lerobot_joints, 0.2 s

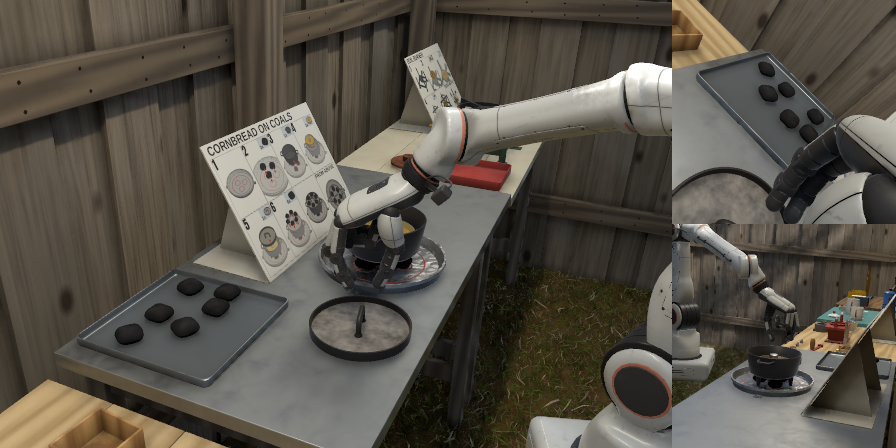R joints 42 -12 124 20 48 -69, 464 -236 104, 0 -1 -100, 100 -10 0, 28, tips 21 42 177, 33 91 179, 9 91 178, -14 57 94, -30 55 85. Torso joints 339. Base. Camera 428 708 638, 8 -90 -42, -99 -10 2
{"j1.pos": 41.9, "j2.pos": -11.7, "j3.pos": 123.8, "j4.pos": 19.9, "j5.pos": 47.6, "j6.pos": -68.7, "grip.pos": 21, "thumb_x.pos": 21.5, "thumb_y.pos": 41.9, "thumb_z.pos": 176.8, "index_x.pos": 33.3, "index_y.pos": 91.4, "index_z.pos": 178.7, "middle_x.pos": 8.8, "middle_y.pos": 91.3, "middle_z.pos": 178.2, "ring_x.pos": -14.1, "ring_y.pos": 57.0, "ring_z.pos": 93.7, "little_x.pos": -30.4, "little_y.pos": 55.4, "little_z.pos": 84.7, "t1.pos": 339.5, "forward.pos": 0.0, "left.pos": 0.0, "turn_left.pos": 0.0}

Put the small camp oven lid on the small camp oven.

{"j1.pos": 40.3, "j2.pos": -12.3, "j3.pos": 126.1, "j4.pos": 21.7, "j5.pos": 46.0, "j6.pos": -69.0, "grip.pos": 21, "thumb_x.pos": 21.6, "thumb_y.pos": 41.9, "thumb_z.pos": 176.8, "index_x.pos": 33.3, "index_y.pos": 91.5, "index_z.pos": 178.7, "middle_x.pos": 8.8, "middle_y.pos": 91.3, "middle_z.pos": 178.2, "ring_x.pos": -14.1, "ring_y.pos": 57.2, "ring_z.pos": 94.1, "little_x.pos": -29.7, "little_y.pos": 55.3, "little_z.pos": 83.9, "t1.pos": 339.5, "forward.pos": 0.0, "left.pos": -0.1, "turn_left.pos": 0.0}
